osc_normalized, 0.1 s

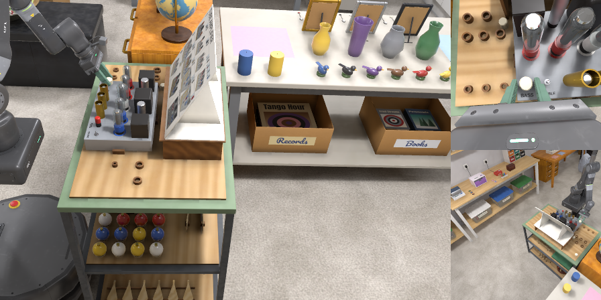R 383 293 85, 50 0 -87, 1 -100 1, 35. Base. Camera 713 -1134 1068, 7 73 -68, 100 -3 7

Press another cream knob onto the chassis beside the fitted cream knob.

[0.001, 0.003, 0.064, 0.000, 0.000, 0.000, 0.36, 0.000, 0.000, 0.000]
